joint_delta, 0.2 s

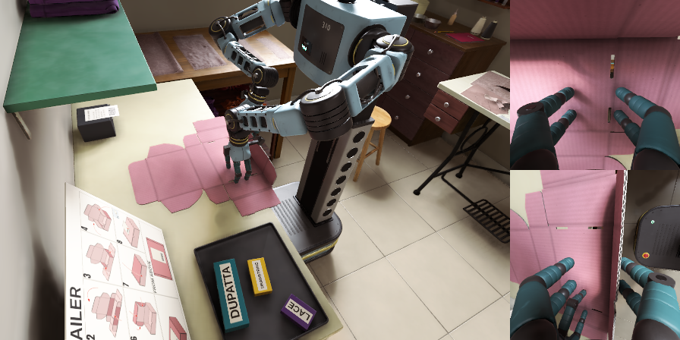R joints 62 29 -99 127 38 -91 -79, 335 -45 869, 33 0 -94, -94 0 -33, 58, tips 19 -36 131, 19 38 131, -19 39 131, -19 -36 131. L joints 85 27 -119 100 78 -60 -13, 407 89 817, 0 0 -100, 1 100 0, 56, tips 19 36 131, 19 -36 131, -19 -36 131, -19 36 131. Torso joints 742. Base. Camera 690 719 1517, -35 -62 -71, -90 42 7

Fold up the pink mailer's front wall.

R515499534427569540430484t500500500i500494500m500494499r500500500 L491496496489500506491499t499499501i500500500m500497501r500498501 B500500500
